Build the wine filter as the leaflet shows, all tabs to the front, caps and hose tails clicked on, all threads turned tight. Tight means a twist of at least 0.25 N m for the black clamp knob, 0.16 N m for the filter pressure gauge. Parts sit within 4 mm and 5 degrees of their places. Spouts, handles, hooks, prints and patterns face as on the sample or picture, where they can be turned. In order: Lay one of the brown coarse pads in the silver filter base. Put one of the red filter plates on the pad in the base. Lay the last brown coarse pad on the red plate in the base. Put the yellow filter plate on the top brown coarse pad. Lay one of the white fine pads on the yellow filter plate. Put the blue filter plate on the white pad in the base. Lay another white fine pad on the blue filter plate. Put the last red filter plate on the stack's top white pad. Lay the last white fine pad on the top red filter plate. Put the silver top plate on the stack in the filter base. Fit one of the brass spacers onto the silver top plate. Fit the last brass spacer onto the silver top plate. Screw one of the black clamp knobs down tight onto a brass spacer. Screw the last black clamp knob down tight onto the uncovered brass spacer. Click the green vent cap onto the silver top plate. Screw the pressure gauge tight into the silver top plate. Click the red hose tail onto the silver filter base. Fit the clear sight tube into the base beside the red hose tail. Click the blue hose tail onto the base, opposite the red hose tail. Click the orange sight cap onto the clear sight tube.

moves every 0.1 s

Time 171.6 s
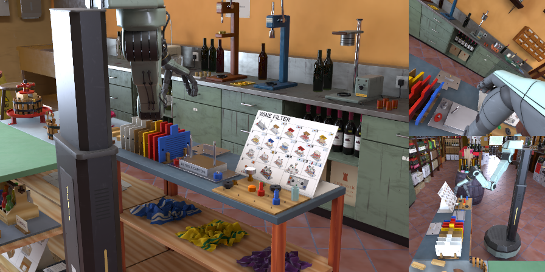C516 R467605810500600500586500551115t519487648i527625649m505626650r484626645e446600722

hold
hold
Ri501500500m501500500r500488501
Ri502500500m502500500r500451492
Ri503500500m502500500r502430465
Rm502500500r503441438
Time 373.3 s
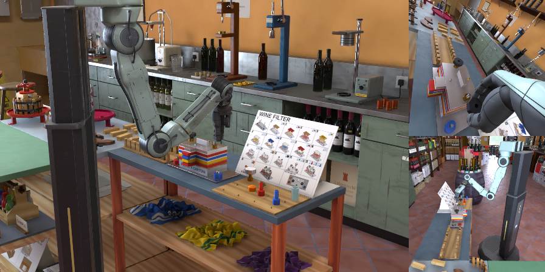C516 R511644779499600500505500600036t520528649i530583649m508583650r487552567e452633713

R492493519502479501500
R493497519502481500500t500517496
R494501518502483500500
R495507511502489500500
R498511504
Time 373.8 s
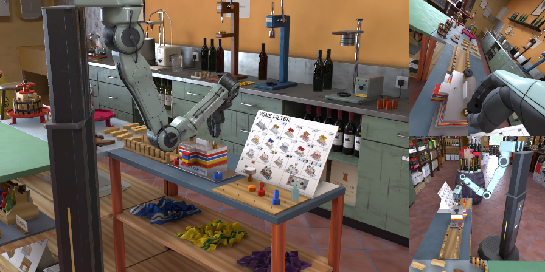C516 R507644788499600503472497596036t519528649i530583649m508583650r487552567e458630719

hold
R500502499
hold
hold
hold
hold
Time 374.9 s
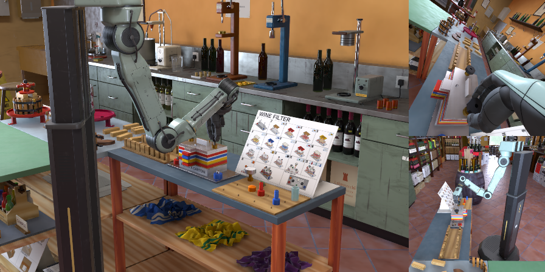C516 R508648789501600503472498596036t519528649i530583649m508583650r487552567e456631718

R500504500
hold
hold
hold
R500502499
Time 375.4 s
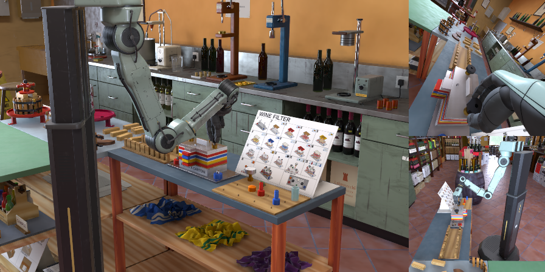C516 R508649789501600503472498596036t519528649i530583649m508583650r487552567e456631718

R500504499
R500505500
R500504499
R499502499500502500500
R499501499499505500500
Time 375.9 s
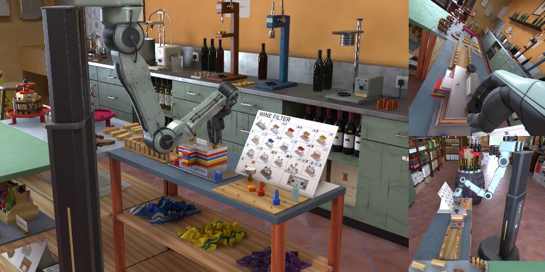C516 R508651789501600503474498596036t519528648i530583649m508583650r487552567e455631718

R500501499499515500500
R500501499500526500500
R499501499500534500500
R499501499500538500500
R499501499500538499500
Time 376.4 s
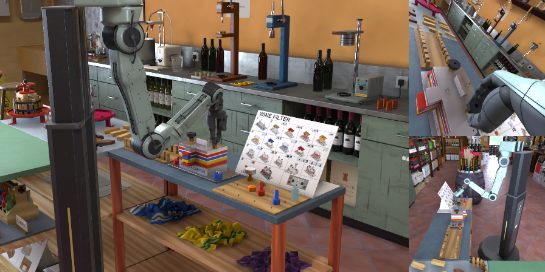C516 R508651789502600502529498596036t518528648i530583649m508583650r487552567e444634712

R499501499499534499500
R500501499500524500500
R500501499500511500500
hold
hold
Rt501512497i500494499m500491497
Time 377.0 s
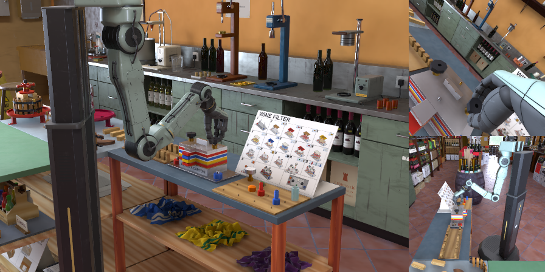C516 R508651789503600501554498584036t519528648i530583649m508583650r487552567e438635710

R500500500501501501500t500504499i500498499m500497499
Rt500499500i500501500m500501500
R499499501502500501500
R498499505i500501500m500501500
R497499509500499500500t500499500i500501500m500501500
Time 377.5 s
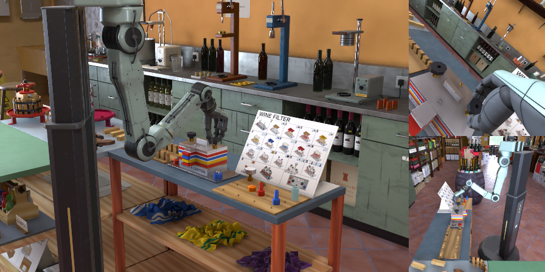C516 R507651789502600503555496583040t518526649i531584649m508585650r487552567e438635709

R497500514t500498500i500503500m500503500
R498500520500499500500t501496500i500506501m500507500r500499504
R502500523t502499500r500499506
R508500523501499500500t502503499r500499506
R514499518501498499500t501507500m500501500r500499506
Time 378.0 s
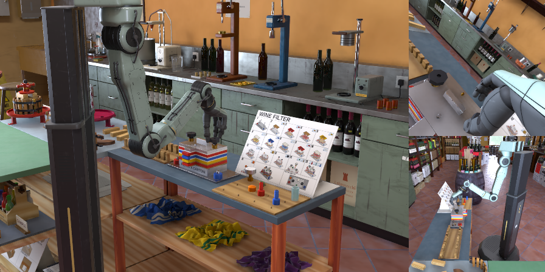C516 R507651799501600503553497584058t522514649i531590650m508592650r487550573e442634715

R519500511t498509499r500499506
R522500503500499500500t494509500r500498505
R522500495500498500500t490506499
R518501487t488500500i500501500
R513502481500498500500t489495500
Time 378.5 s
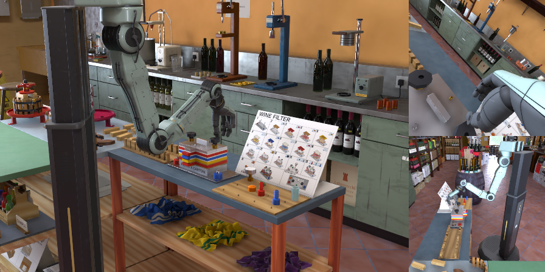C516 R517650801502600503552497586041t521531647i531591650m508592650r487548579e448633719

R504502478500498500500t492491501
R496501479500498499500t496488501
R489501483500498499500t500488501
R483501488500498500500t503490501
R480501495t505492501
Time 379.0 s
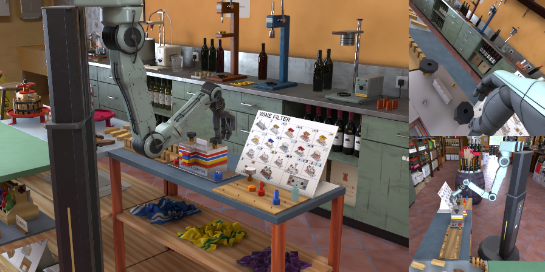C516 R514651791502600503549496587053t512520648i531591650m508592650r487548579e443634713

R480501502500499500500t507496501
R482500509500499500500t509499501
R486500515500499501500t508503500
R492500519500499501500t507506500
R500500520500498500500t505508500
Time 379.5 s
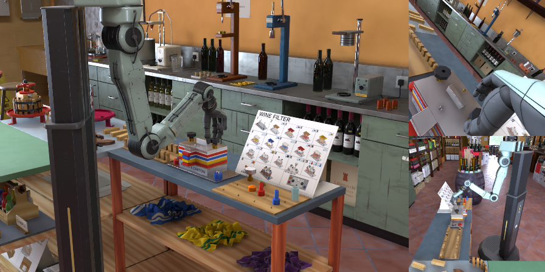C516 R506651796501600503547497588060t521513649i531591650m508592650r487548579e441635713

R508500519t502510500
R514500515t499511499
R519499508501499500500t496510499
R522500501t493507499
R521501492500498500500t491502500
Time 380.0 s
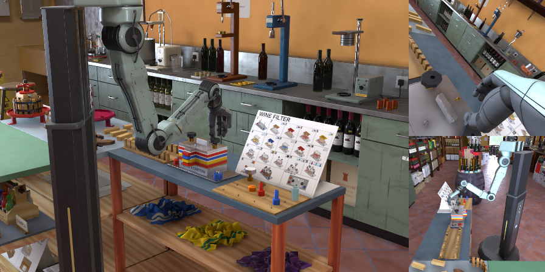C516 R512651803501600503545497589047t528526648i531591650m508592650r487548579e447633719

R517501485t489497500
R509501481500498499500t490492501
R501502479t493488501
R494502480500498500500t497486501
R487501483t501486501
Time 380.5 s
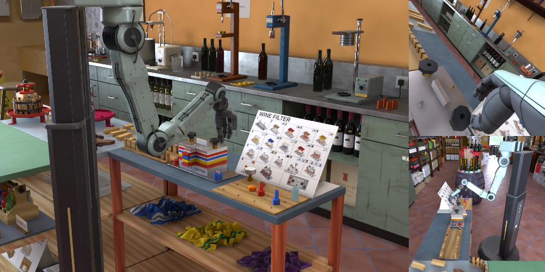C516 R517651794502600503542496591047t513526648i531591650m508592650r487548579e447633715

R482501490500499500500t504489501
R479500497500498500500t506493501
R480500504t508497501
R483501511500499500500t508502501
R488501517500499500500t507505500
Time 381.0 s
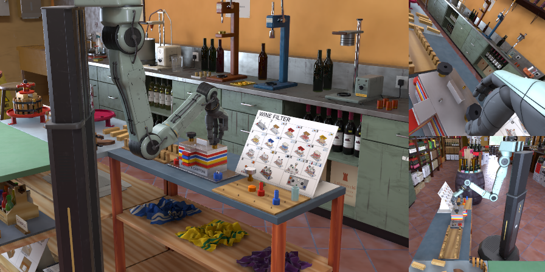C516 R507651793502600503539496592061t517512649i531591650m508592650r487548579e441635712

R495500520t505508500
R503500520500499500500t503510500
R510500517t500510500
R517499512500499500500t498510499
R520500506501498500500t494509499
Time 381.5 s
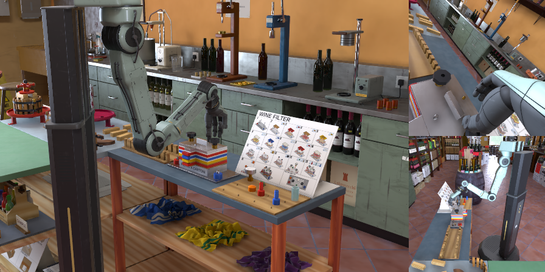C516 R508651803501600503538497592052t528521649i531591650m508592650r487548579e446633718

R521500497501498500500t491505499
R520501489500498500500t490500500
R515501483t490494500
R508502480500498500500t492490501
R498502479t495487501
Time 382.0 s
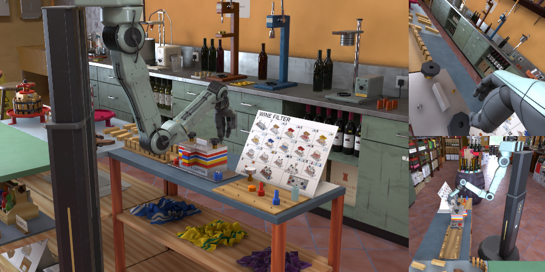C516 R517651799501600503536497593041t517532647i531591650m508592650r487548579e450632718

R491502480500499500500t499487502
R485501485500498500500t502488501
R481501492t505492501
R479500500500499500500t508495501
R480501506500499500500t509499501
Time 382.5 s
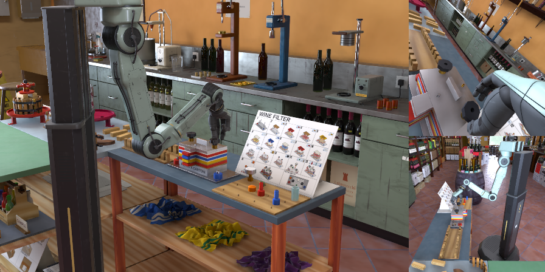C516 R509651792501600504533496594059t513514649i531591650m508592650r487548579e443634713

R484500513500499500500t509503501
R490500518500499500500t506507500
R498500520500499500500t504509500
R505501519500498500500t501510499
R513500515t499511499
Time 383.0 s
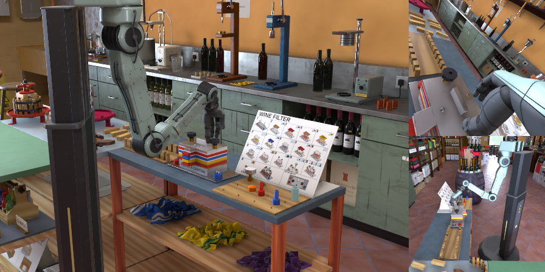C516 R505652801501600503530497595057t525516649i531591650m508592650r487548579e444634716

R518500510500499500500t496510499
R521500502500498500500t492507499
R521501495t490501500
R518501487t490496500
R512501482501498500500t492492501
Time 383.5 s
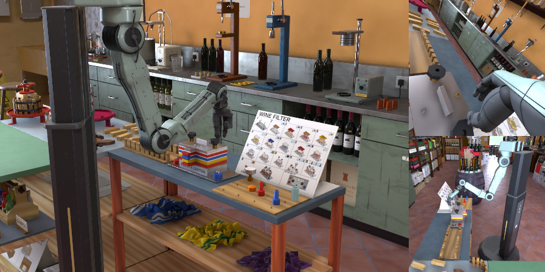C516 R515651802501600503528497596041t520532647i531591650m508592650r487548579e451632720

R504501478t494489501
R496501478500498500500t498487501
R489502482t501487501
R484502486t504489501
R483501493500499500500t507493501
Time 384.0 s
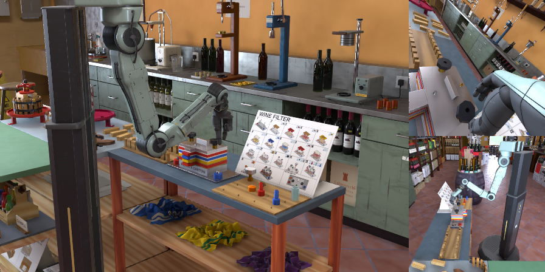C516 R513652792501600504526496597055t512518648i531591650m508592650r487548579e446634714

R485500498t508497501
R491500500t508501501
Rt507504501
Rt504505500
Rt502506500
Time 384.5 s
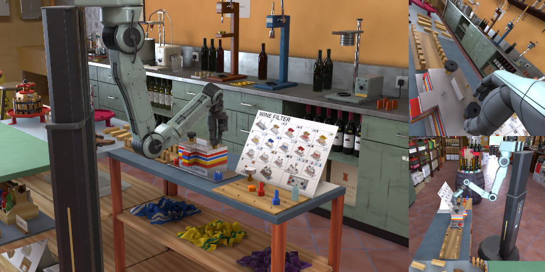C516 R508652792501600504525496597058t521514649i531591650m508592650r487548579e444634713

R500500499t500501500i500497500m500498500
R499500494t498501500i500494500m500494500
R498500490i500494500
R498500492i500494500m500494500
R499501496i500494500m500494500
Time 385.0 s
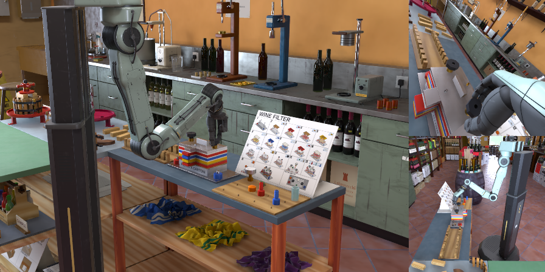C516 R508652789501600504525496597051t520516649i531585650m508586650r487548579e442635711

R500501499499501500500i500494500m500494500
R500501500499503500500t500505499i500497499m500498499
R500501499500504500500t500515498i499493498m500494497r500501498
R500500498500506500500t501525496i498489497m500490496r500500496
R500500498500515500500t502528494i498486496m499486495
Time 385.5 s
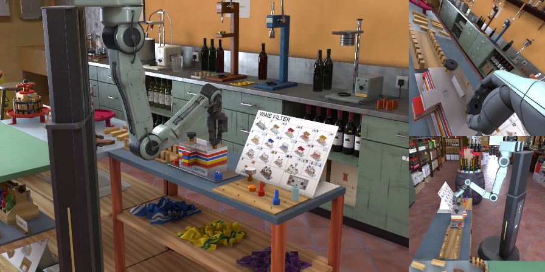C516 R508652789501600504531496595037t520527648i531581650m508583650r487549577e441635711

R500500498500525500500i498485496m499486495r500500497
R500500498500531500500t502526493i498481495m499482494r500500497
R500500499500534500500r500500497
R500500498499535500500i497482495r500501497
R499500498499535500500r500501497
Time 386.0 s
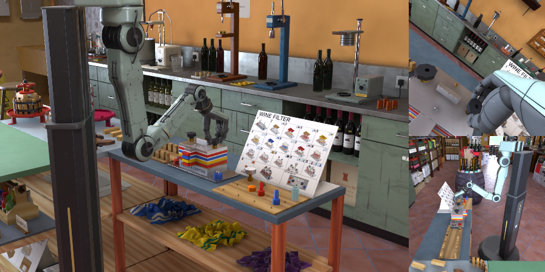C516 R508652789502600503577497564035t519527648i532579650m508582650r487549572e435636709

R499500498500536500500
R499500498500537500500t504526493r500501497
R499500497499538500500
R499500497499539500500
R499500497499537500500t507526493r499502499
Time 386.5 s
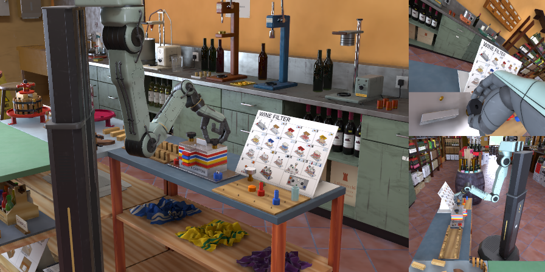C516 R508652789504600501600496501035t516527648i532579650m509582650r487550568e437634717

R498500497499532500500
R498500497499520500500
Rt511527493i497485495m498481493
hold
Rt514527493
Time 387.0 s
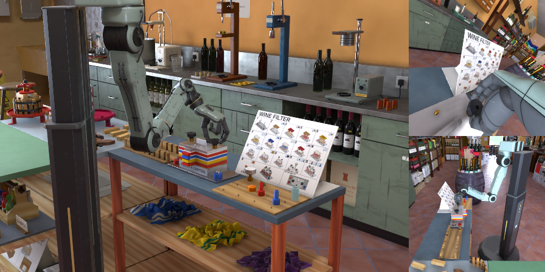C516 R508652790504600499596496473034t514527648i532578650m508583650r486552568e440633724

Rt511522495i497488497m499484495
R497499496500503501500t504508499i499496499m500494498
Rt499500500i500501500m501500500
Rt499499500m499500500
Rm499500500
R499499497t500499499i499499499
